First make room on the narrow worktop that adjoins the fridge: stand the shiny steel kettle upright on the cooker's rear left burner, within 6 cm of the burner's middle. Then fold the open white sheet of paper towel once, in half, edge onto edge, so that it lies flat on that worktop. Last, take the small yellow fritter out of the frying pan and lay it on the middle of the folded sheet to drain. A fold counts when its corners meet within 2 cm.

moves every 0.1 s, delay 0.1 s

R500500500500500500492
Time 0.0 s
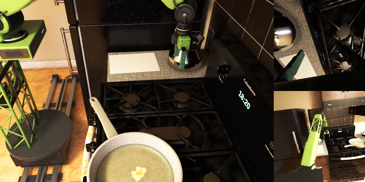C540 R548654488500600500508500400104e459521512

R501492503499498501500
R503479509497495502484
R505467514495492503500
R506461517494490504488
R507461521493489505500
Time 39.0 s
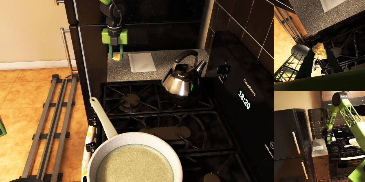C540 R473650485500600500600500491036e423487453

R514512526
R520518537
R523519541
R524520543
R524521544
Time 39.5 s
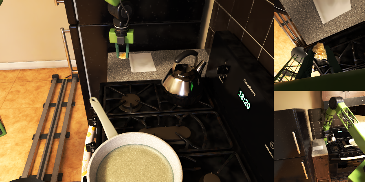C540 R479655496500600500600500491036e430496463

R523520543
R524519544
R525520544
R524521543
R522524541
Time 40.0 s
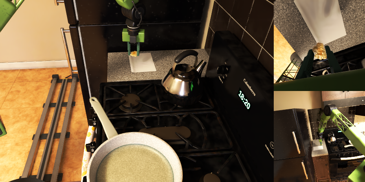C540 R494667522499600499600501491036e438513478

R520528537
R515533528
R509535517
R504530507
R502522502
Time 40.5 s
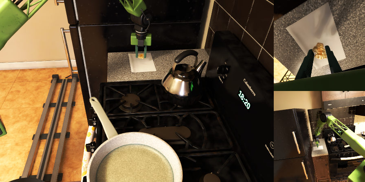C540 R503683539499600499600501491036e446532491

R500511499
R500503499
hold
R500500500
R500500500500500500509
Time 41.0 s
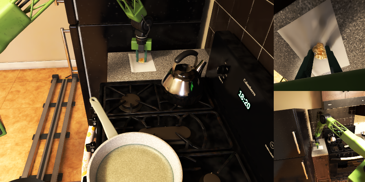C540 R504689540500600500600500491036e448536492

R500498500
R500497500500500500517
R500495500
R500492500500500500503
R500482500
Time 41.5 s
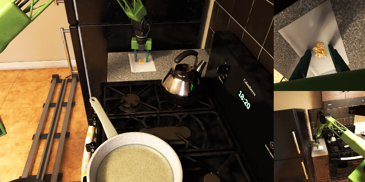C540 R504688540500600500600500491054e447535492

R499472499500500500507
R496463497
R492459495500500500511
R488458491
R485459488500500500513
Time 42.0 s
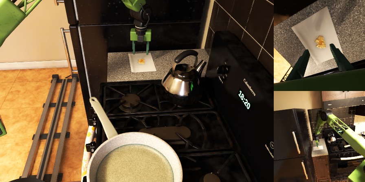C540 R502672538500600500600500491070e442524488

R483462487
R482464488500500500509
R485470490
R489478492
R495489496499500501500
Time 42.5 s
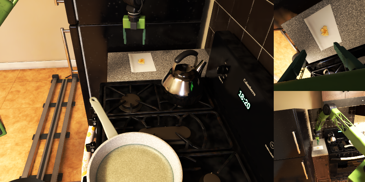C540 R493652532501600501600499491089e431507479

hold
R500500500
hold
hold
hold
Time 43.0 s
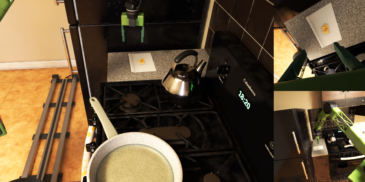C540 R492649531500600500600500491089e429504478

hold
hold
hold
hold
hold
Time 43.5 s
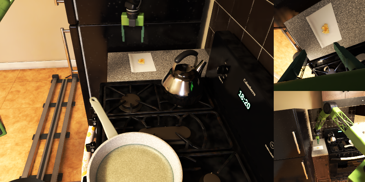C540 R492649531500600500600500491089e429505478

hold
hold
hold
hold
hold
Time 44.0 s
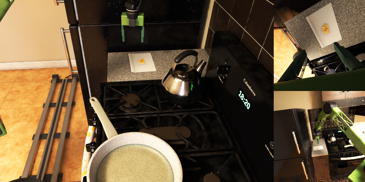C540 R492649531500600500600500491089e429505478

hold
hold
hold
hold
hold
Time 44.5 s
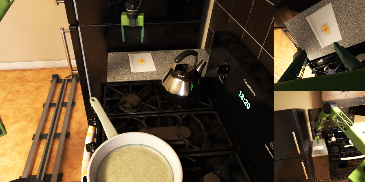C540 R492649531500600500600500491089e429505478

done
